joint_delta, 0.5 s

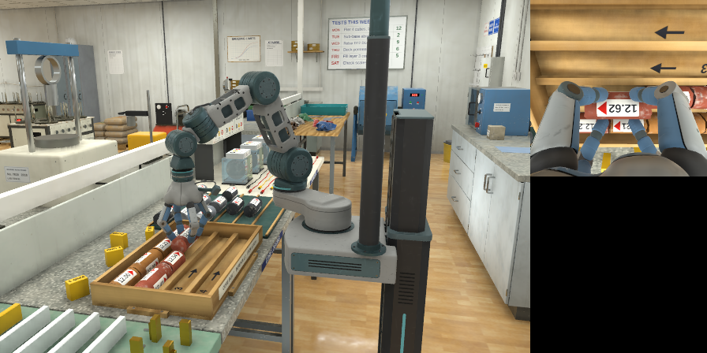R joints 36 -82 17 109 1 54 1, 449 165 82, 1 0 -100, 71 70 0, 54, tips 0 -36 156, 37 0 156, 0 37 156, -38 0 157. Torso joints 551. Base. Camera -46 1262 537, 22 -94 -24, -97 -23 -1

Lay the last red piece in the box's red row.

R497502537515494449508485t500523491i463500481m498463481r539500480 B500500500
